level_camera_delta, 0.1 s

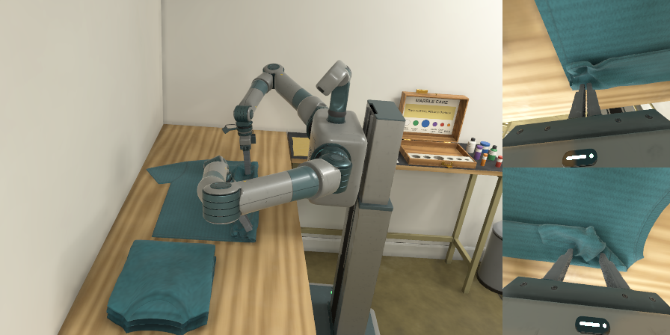R 45 936 1929, 14 99 0, 0 0 100, 66. L 49 938 1448, 47 88 0, 1 0 100, 5. Base. Camera 977, 3 44 90, 100 -6 0

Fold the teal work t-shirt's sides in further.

R501514500500500501500 L500510499500500500503 B500500500
